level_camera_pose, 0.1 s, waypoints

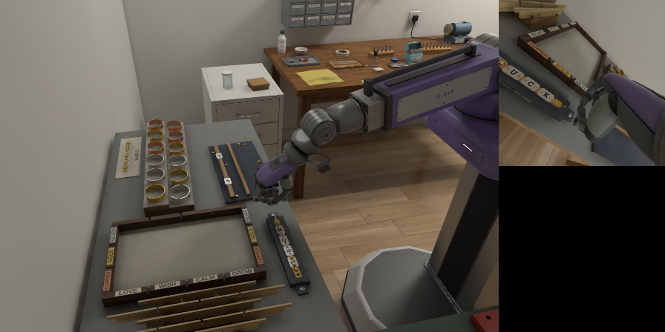R 49 611 725, 0 100 0, -98 0 -22, 0, tips 17 38 104, 20 54 103, 7 34 79, -8 30 72, -18 31 64. Base. Camera 652, -1 56 83, 100 1 0
R512653431500600500402500478000t500500500i500500500m500500500r500500500l500500500 B500500500

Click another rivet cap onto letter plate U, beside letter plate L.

R517653411500600500403500476000t501502499i501498499m500500501r500500499l501500500 B501501500
